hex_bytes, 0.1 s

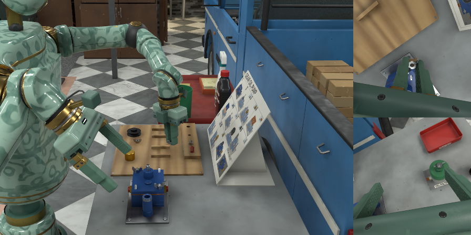R -110 418 719, 68 73 0, -12 12 -99, 110. L -8 627 1241, 7 100 0, 71 -5 -71, 13. Base. Camera 763, 0 40 92, 100 -1 0

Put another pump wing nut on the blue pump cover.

80080080080080080000070481B84581B7F36C2FFC800800800
